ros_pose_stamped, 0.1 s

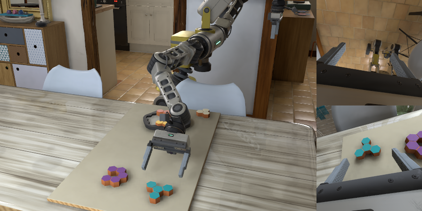R 221 -911 59, 9 -86 -49, -99 -10 0, 106. L 352 265 249, 0 0 -100, 0 -100 0, 110. Base. Camera 583 -1682 645, -40 82 -40, 90 43 -1
right_pose: {position: {x: 0.2210, y: -0.9107, z: 0.0593}, orientation: {x: 0.642, y: -0.578, z: 0.373, w: 0.337}}
right_gripper: {position: 0.1061}
left_pose: {position: {x: 0.3520, y: 0.2648, z: 0.2487}, orientation: {x: 1.000, y: -0.001, z: 0.000, w: 0.001}}
left_gripper: {position: 0.1100}
base: {forward: 0.0000, left: 0.0000, turn_left: 0.000}

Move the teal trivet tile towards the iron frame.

right_pose: {position: {x: 0.2283, y: -0.9304, z: 0.0472}, orientation: {x: 0.641, y: -0.575, z: 0.379, w: 0.340}}
base: {forward: 0.0000, left: 0.0000, turn_left: 0.001}
